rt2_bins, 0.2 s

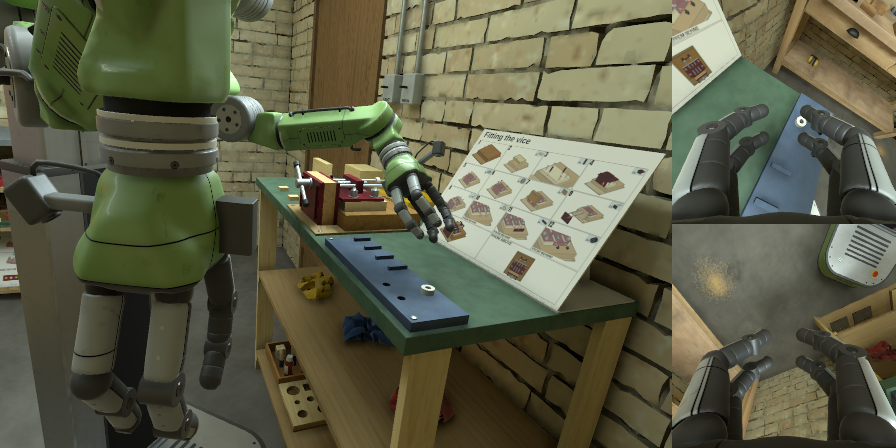R 469 -385 961, 0 0 -100, -35 94 1, 27, tips 18 -22 147, 18 22 147, -18 22 147, -18 -22 147. L 542 142 954, 63 -46 -63, -33 -89 32, 34, tips 18 25 147, 18 -25 147, -18 -26 147, -18 25 146. Base. Camera 646 -554 1153, -37 88 -29, 91 40 8

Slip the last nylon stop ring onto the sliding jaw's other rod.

0 128 128 128 128 128 128 200 128 128 128 128 128 128 128 128 128 128 128 128 137 118 127 132 112 124 185 128 128 128 128 128 128 128 128 128 128 128 128 128 128 128
